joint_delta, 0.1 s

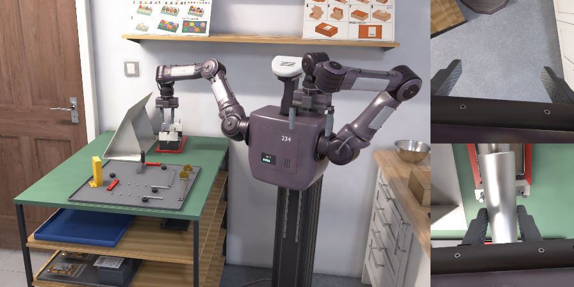R joints 29 143 -93 67 -64 59 -3, -86 -734 174, 0 0 -100, -51 86 0, 39. L joints 8 146 29 111 82 115 -62, 259 164 384, 0 0 -100, 0 100 0, 110. Torso joints 631. Base. Camera 1506 655 779, -78 -53 -33, -57 82 2

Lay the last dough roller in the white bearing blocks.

R493464451433519541472490 L500500500500501500501500 B500500500
